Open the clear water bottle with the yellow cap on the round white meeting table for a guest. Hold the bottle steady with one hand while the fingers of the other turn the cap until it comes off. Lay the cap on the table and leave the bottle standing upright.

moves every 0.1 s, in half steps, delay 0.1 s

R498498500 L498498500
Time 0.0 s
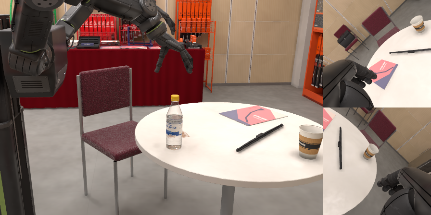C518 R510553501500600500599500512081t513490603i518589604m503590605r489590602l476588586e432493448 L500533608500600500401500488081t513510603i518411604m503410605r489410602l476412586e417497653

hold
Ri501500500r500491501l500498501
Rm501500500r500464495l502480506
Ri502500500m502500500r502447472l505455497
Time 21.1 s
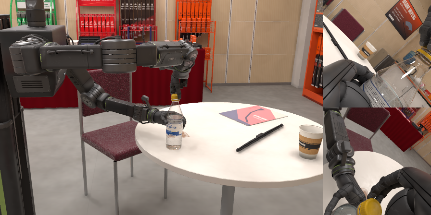C518 R514587549500600500491500600020t500521603i524553605m510556604r491535552l482534547e471538470 L514614548527500404404500473056t513495604i518427605m504426605r490426602l477426592e418610625

Rt502496500i503499499
Rt505498500i499502499m497505500
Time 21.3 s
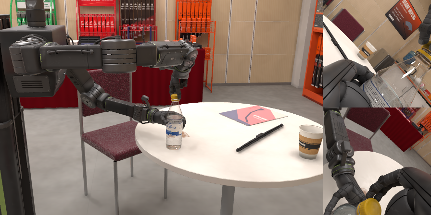C518 R515587549500600500491500600026t501519603i527552605m512562605r491535552l482534547e471538470 L514614548527500404404500473056t513495604i518427605m504426605r490426602l477426592e418610625

Rt511499500i494506500m491502500
Rt514501500i491508500m487500500
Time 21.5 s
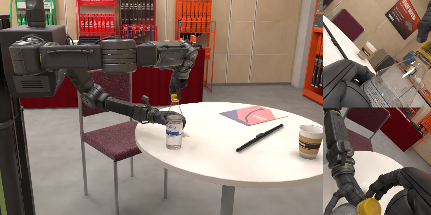C518 R515587549500600500491500600030t506518604i525556604m508564605r491535552l482534547e471538470 L514614548527500404404500473056t513495604i518427605m504426605r490426602l477426592e418610625

Rt511504500i491506500m490497500
Rt505507500i494500500m495495500
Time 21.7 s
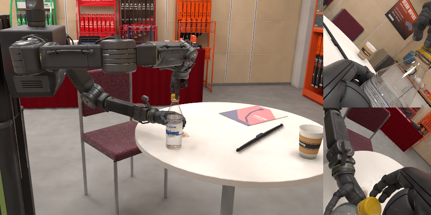C518 R515587549500600500491500600031t514518604i518561604m499563605r491535552l482534547e471538470 L514614548527500404404500473056t513495604i518427605m504426605r490426602l477426592e418610625

Rt500513498i496494499m500491499
Rt498516497i498490498m503489498
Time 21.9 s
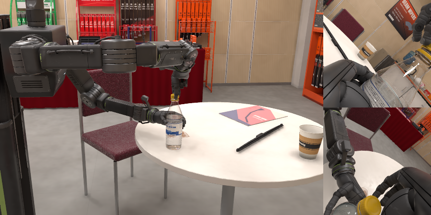C518 R515587549500600500491500600027t514520604i515560605m498559605r491535552l482534547e471538470 L514614548527500404404500473055t513495604i518427605m504426605r490426602l477426592e418610625

Rt495514497i499488498
Ri501488498m502496499
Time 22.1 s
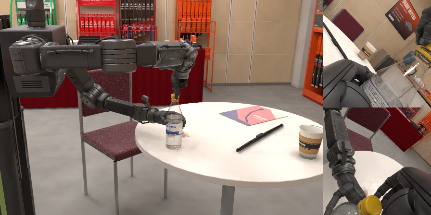C518 R515587549500600500491500600023t512521604i514560605m500554604r491535552l482534547e471538470 L514614548527500404404500473055t513495604i518427605m504426605r490426602l477426592e418610625

Rt497513497i502489498m503497499
Rt497514496i503489497m504497498
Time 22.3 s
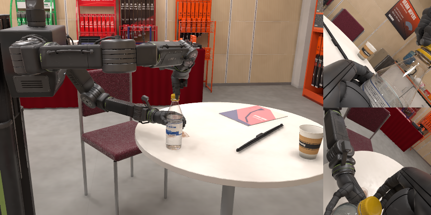C518 R515587549500600500491500600023t509520604i515558605m501554604r491535552l482534547e471538470 L514614548527500404404500473056t513495604i518427605m504426605r490426602l477426592e418610625

Rt497515496i503488497m504497498
Rt497515496i503487497m504497498
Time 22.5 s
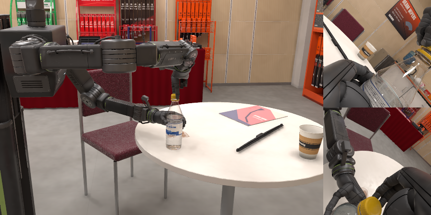C518 R515587549500600500491500600023t507521604i517557605m504555604r491535552l482534547e471538470 L514614548527500404404500473056t513495604i518427605m504426605r490426602l477426592e418610625

Rt498516496i502487497m504496498
Rt499516497i501487498m504495499
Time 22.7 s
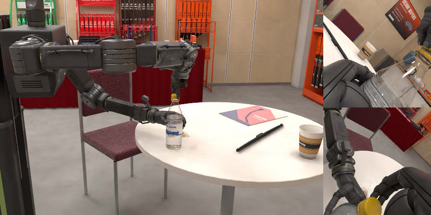C518 R515587549500600500491500600021t503521603i521555605m507556604r491535552l482534547e471538470 L514614548527500404404500473056t513495604i518427605m504426605r490426602l477426592e418610625

Ri499487498
Rt501501500i502495499m503504501
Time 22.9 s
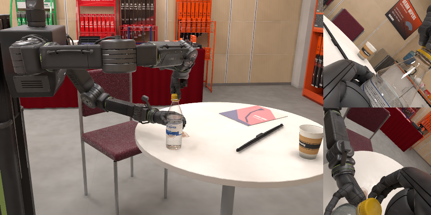C518 R514587549500600500491500600019t500522603i523553605m510556605r491535552l482534547e471538470 L514614548527500404404500473056t513495604i518427605m504426605r490426602l477426592e418610625

Rt502497501i503497499m502506501
Rt502496501i504498499m502507501
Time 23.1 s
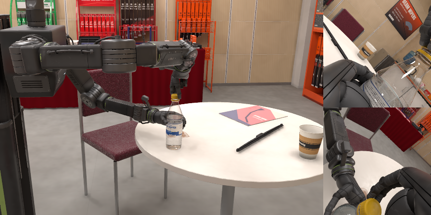C518 R514587549500600500491500600023t501520604i525553605m511559605r491535552l482534547e471538470 L514614548527500404404500473056t513495604i518427605m504426605r490426602l477426592e418610625

Rt504497500i501501499m499505500
Rt509499500i496505500m494503500
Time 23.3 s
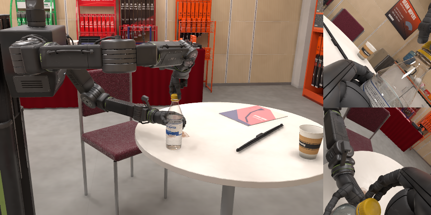C518 R515587549500600500491500600027t502518604i527553605m511563605r491535552l482534547e471538470 L514614548527500404404500473056t513495604i518427605m504426605r490426602l477426592e418610625

Rt513501500i492508500m489501500
Rt513502500i490507500m488499500
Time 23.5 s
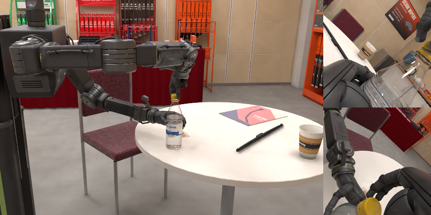C518 R515587549500600500491500600031t509518604i523558605m505564606r491535552l482534547e471538470 L514614548527500404404500473056t513495604i518427605m504426605r490426602l477426592e418610625

Rt508505499i493503499m492496499
Rt502510498i495496499m498493499
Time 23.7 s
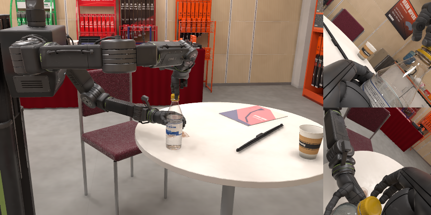C518 R515587549500600500491500600031t516518604i517561604m498562605r491535552l482534547e471538470 L514614548527500404404500473056t513495604i518427605m504426605r490426602l477426592e418610625

Rt498515497i497491499m502489498
Rt497517497i498490499m503490498
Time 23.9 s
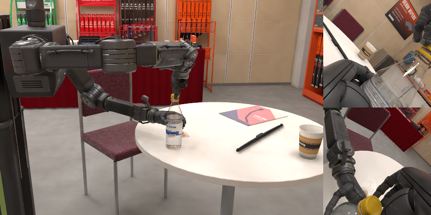C518 R515587549500600500491500600025t514521604i514560605m499556604r491535552l482534547e471538470 L514614548527500404404500473055t513495604i518427605m504426605r490426602l477426592e418610625

Rt495513497i500489498
Ri502488498m503496499
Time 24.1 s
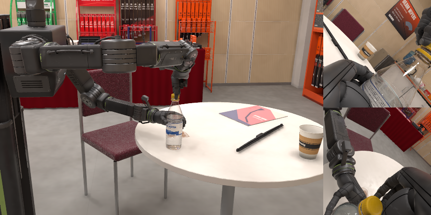C518 R514587549500600500491500600023t512521604i513559605m500554604r491535552l482534547e471538470 L514614548527500404404500473055t514495604i518427605m504426605r490426602l477426592e418610625

Rt496513496i503488497
Rt496514496i503488497m504497498
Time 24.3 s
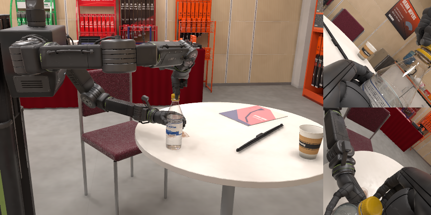C518 R515587549500600500491500600024t510520604i515558605m501554604r491535552l482534547e471538470 L514614548527500404404500473055t514495604i518427605m504426605r490426602l477426592e418610625

Rt496515496i503488497m504497498
Rt497516496i502488497m504496498
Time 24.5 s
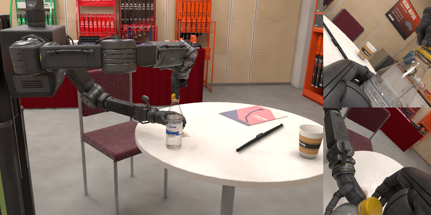C518 R515587549500600500491500600023t507520604i518557605m504555604r491535552l482534547e471538470 L514614548527500404404500473055t514495604i518427605m504426605r490426602l477426592e418610625

Rt498516496i501488497m504496499
Rt499516496i500488497
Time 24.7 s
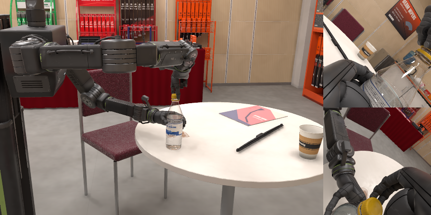C518 R514587549500600500491500600022t503521603i521555605m507556604r491535552l482534547e471538470 L514614548527500404404500473055t514495604i518427605m504426605r490426602l477426592e418610625

hold
Rt504499501i502498500m502505501 Lt500468494r500505500
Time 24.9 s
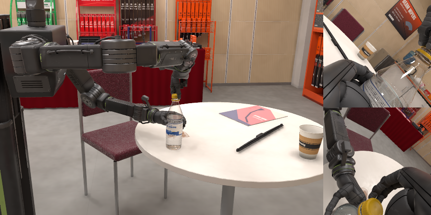C518 R514587549500600500491500600020t500522603i522553605m508556605r491535552l482534547e471538470 L514614548527500404404500473055t514494604i518426605m504426605r490426602l477426592e418610625

Rt505496501i504500500m502508501
Ri503501499m501507500
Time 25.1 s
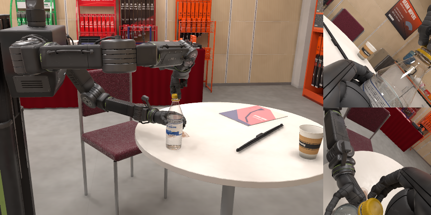C518 R515587549500600500491500600026t503519604i524554605m510561605r491535552l482534547e471538470 L514614548526500404404500474056t513495604i518427605m504426605r490426602l477426592e418610625

Rt507498500i499503499m496504500
Rt510500500i494506500m491501500
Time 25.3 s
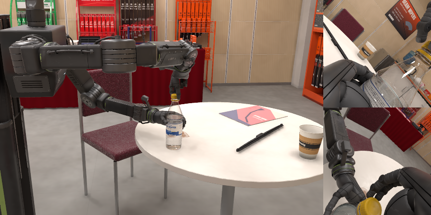C518 R515587549500600500491500600029t506518604i525555604m509564605r491535552l482534547e471538470 L514614548527500404404500473056t513495604i518427605m504426605r490426602l477426592e418610625

Rt512502500i492506500m489498500
Rt508504500i493504500m492497500
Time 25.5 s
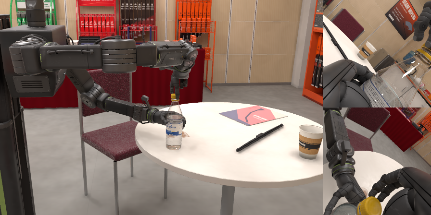C518 R515587549500600500491500600032t513517604i520560604m501564605r491535552l482534547e471538470 L514614548527500404404500473055t513495604i518427605m504426605r490426602l477426592e418610625

Rt503508499i495498499m497494499
Rt498514498i497492499m502491498
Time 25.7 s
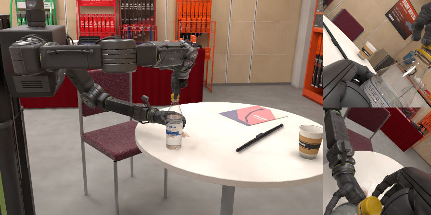C518 R515587549500600500491500600029t517520604i516561604m498561605r491535552l482534547e471538470 L514614548527500404404500473055t513494604i518427605m504426605r490426602l477426592e418610625

Rt496516497i498490499m503489498
Rt493513497i500489498
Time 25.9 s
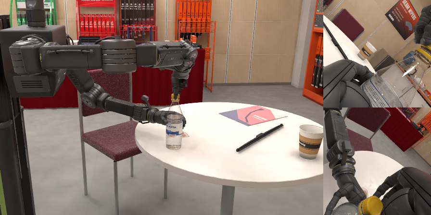C518 R514587549500600500491500600024t515521604i514560605m499556604r491535552l482534547e471538470 L514613548527500404404500473055t513494604i518426605m504426605r490426602l477426592e418610625

Rm502495499
hold
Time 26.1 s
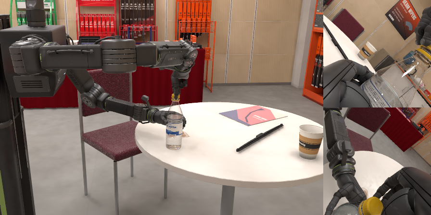C518 R514587549500600500491500600024t512520605i515559604m500555605r491535552l482534547e471538470 L514614548527500404404500473055t513494604i518426605m504426605r490426602l477426592e418610625

Ri500490498
Rt498514496i500490498
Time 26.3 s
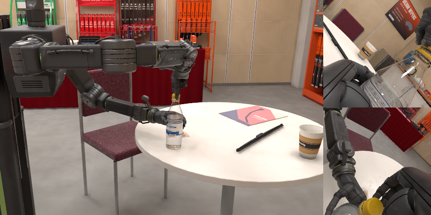C518 R514587549500600500491500600024t511520605i515558604m500556605r491535552l482534547e471538470 L514614548527500404404500473055t514494604i518426605m504426605r490426602l477426592e418610625

Ri501490498m502495498
hold
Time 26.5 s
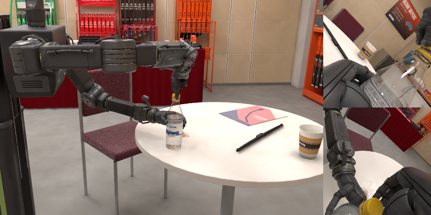C518 R514587549500600500491500600024t510520604i515558605m501555605r491535552l482534547e471538470 L514614548527500404404500473055t514494604i518426605m504426605r490426602l477426592e418610625

Rt498515496
hold
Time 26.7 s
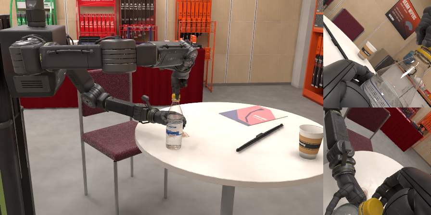C518 R514587549500600500491500600024t509519604i516557605m501556605r491535552l482534547e471538470 L514614548527500404404500473055t514494604i518426605m504426605r490426602l477426592e418610625

Rt502515496i500493498m501496498
Rt505508498i501498499m499501499
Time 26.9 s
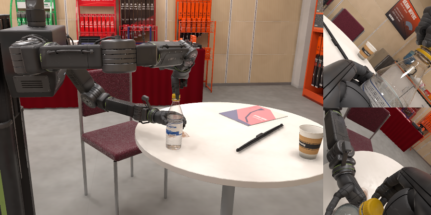C518 R514587549500600500491500600025t509520604i516557605m501556605r491535552l482534547e471538470 L514614548527500404404500473055t514494604i518426605m504426605r490426602l477426592e418610625

Rt507501499i502503499m498506500
Rt505499500i502502500m499507501 Lt499469494m500509498l501502501
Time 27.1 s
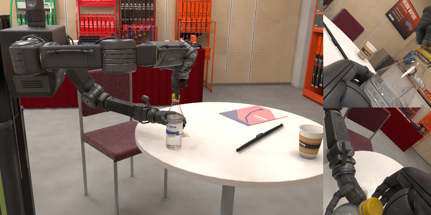C518 R515587549500600500491500600027t513520604i517560604m500558604r491535552l482534547e471538470 L514614548527500404404500473055t513494604i518426605m504426605r490426602l477426592e418610625

Rt501499500i503500500m501506501
Rt497499500i504498500m503503500
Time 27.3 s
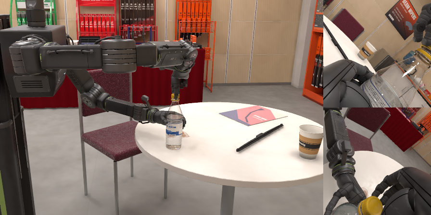C518 R515587549500600500491500600031t515518604i519560604m500563605r491535552l482534547e471538470 L514614548527500404404500473056t513495604i518427605m503426605r490426602l478425592e418610625

Rt495499500i504497500m505501500
Rt500499500i500501500m500499500
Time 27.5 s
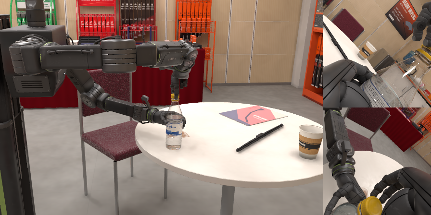C518 R515587549500600500491500600031t512517604i522559604m503564605r491535552l482534547e471538470 L514614548527500404404500473056t513495604i518427605m503426605r490426602l478426592e418610625

Rt501500500m499500500
Rt501499500i498504501m501499500r500499503l500500501
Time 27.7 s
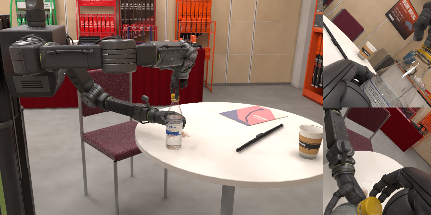C518 R515587549500600500491500600032t513517604i521560604m502563605r491535552l482534547e471538470 L514614548527500404404500473056t513495604i518427605m503426605r490426602l478426592e418610625

Rm503499500 Lr501505500l500501500
Rt500501500i500499500m502497500l501499503
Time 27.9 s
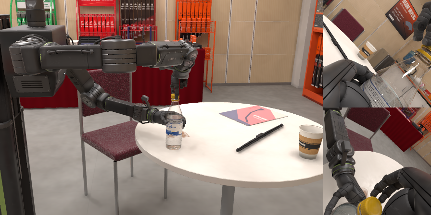C518 R515587549500600500491500600034t513516604i520562605m504563605r491534554l482534548e471538470 L514614548527500404404500473056t513495604i518427605m503426605r490426602l478426592e418610625

R498494500t500504500i500498500m501499500e501494504
R498490500t500509499i499496499m500497499r500500498l501500500e501488506
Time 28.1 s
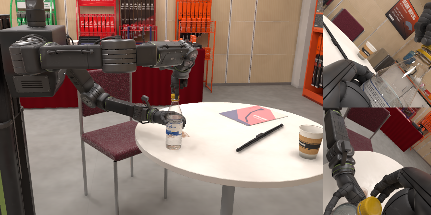C518 R515587549500600500491500600031t513518604i520561605m505561605r491534555l482533549e471537470 L514614548527500404404500473056t513495604i518427605m503427605r490426602l478426592e418610625

Rt500501500i500496500m500495500r500500501l500500501e501488506
Rt500498500i500501500r500500501
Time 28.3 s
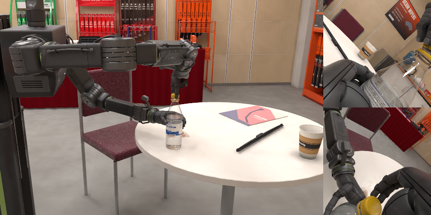C518 R515586549500600500491500600027t513520604i520560605m505559605r491534554l482533549e471536470 L514614548527500404404500473056t513495604i518427605m503427605r490426602l478426592e418610625

Rm500496500
Ri500501500
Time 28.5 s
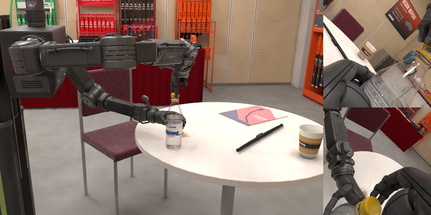C518 R515586549500600500491500600029t513517604i520561605m505557605r491534556l482533550e471536470 L514614548527500404404500473056t513495604i518427605m503427605r490426602l478426592e418610625

Rt500505500i500497500r500500499l500500499
Rt500508499i500496500r500500497l500500498
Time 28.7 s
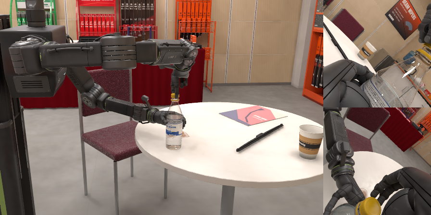C518 R515586549500600500491500600028t513517604i520560605m505556605r491534556l482533550e471536470 L514614548527500404404500473056t513495604i518427605m503427605r490426602l478426592e418610625

Rt500506499
Rt500506499i499497500m500497499r500500498l501500498
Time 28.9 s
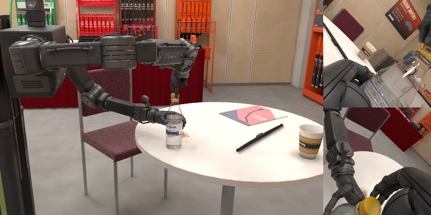C518 R515586549500600500491500600026t513519604i520559605m505557605r492534553l482533549e471536470 L514614548527500404404500473056t513495604i518427605m503427605r490426602l478426592e418610625

R498492500t500506499i499496499m500496499r500500498l501501498
R498488500t501508499r500500498
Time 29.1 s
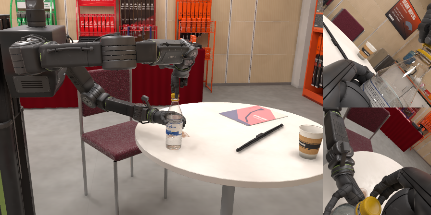C518 R515586549500600500491500600026t513519604i520559605m505557605r492534552l482533547e471536470 L514614548527500404404500473056t513495604i518427605m503427605r490426602l478426592e418610625

R498480500r500500498l500500498
R496476501t501509498i500496499m500495498r500500498l500500498
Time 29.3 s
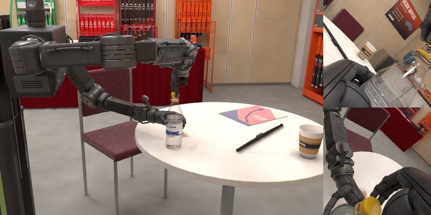C518 R515584549500600500491500600026t513519605i520559605m505556605r492534551l482534546e471535470 L514614548527500404404500473056t513495604i518427605m503427605r490426602l478426592e418610625

R496472501i500495499r500500498
R496474501t500509498r500501498l500501498 Lt500468494l499501500
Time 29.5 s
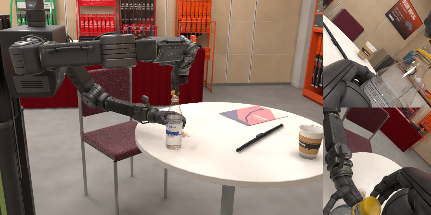C518 R515582549500600500491500600025t513519604i520558605m505556605r492534550l482534545e471534470 L514614548527500404404500473056t513495604i518427605m503427605r490426602l478426592e418610625

R498480500t500510498r500501498
hold
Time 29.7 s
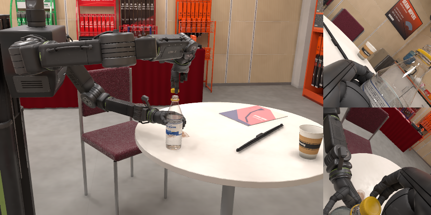C518 R514580549500600500491500600025t513519604i520558605m505556605r492534549l482534544e471533470 L514614548527500404404500473056t513495604i518427605m503427605r490426602l478426592e418610625

Rt501510498r500501499l500501499
Rr500501499
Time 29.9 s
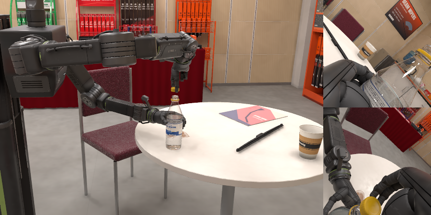C518 R515580549500600500491500600025t513519604i520558605m505556605r492535548l482535543e471533470 L514614548527500404404500473056t513495604i518427605m503427605r490426602l478426592e418610625

Rt501511498
Ri499495499r500501499
hold
Rm500495498
R496498499
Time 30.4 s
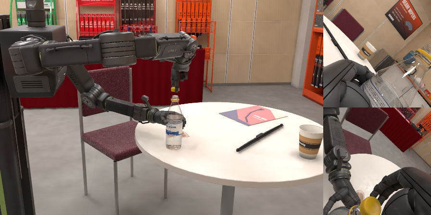C518 R515580549500600500491500600025t513519604i520558605m505556605r492536547l482535543e471533470 L514614548527500404404500473056t513495604i518427605m503427605r490426602l478426592e418610625

Rt501512497i499494499
hold
